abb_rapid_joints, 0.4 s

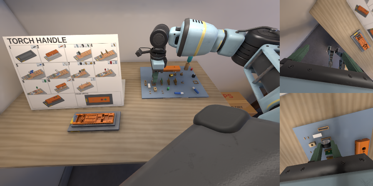R joints 130 60 -95 100 92 -89 -18, 532 -353 50, 0 0 -100, 84 -54 0, 29. L joints 156 54 -91 103 114 -109 53, 469 288 265, 0 0 -100, 0 -100 0, 110. Torso joints 272. Base. Head -34 48. Camera 219 -45 411, 55 -38 -74, -56 -83 0
T_ROB_R: MoveAbsJ [130.2,60.3,-94.8,100.1,92.3,-89.1,-17.7], vmax, fine, tool0;
T_ROB_R: g_MoveTo 28.6;
T_ROB_L: MoveAbsJ [156.5,53.7,-91.0,103.0,114.4,-108.8,53.3], vmax, fine, tool0;
T_ROB_L: g_MoveTo 110.0;
Set_torso [272.4];
Set_base [0.0,0.0,0.0];
Set_head [-34.3,48.1];

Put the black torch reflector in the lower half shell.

T_ROB_R: MoveAbsJ [133.3,53.8,-93.5,109.1,95.5,-91.4,-2.2], vmax, fine, tool0;
T_ROB_R: g_MoveTo 19.9;
Set_base [-0.3,0.0,0.0];
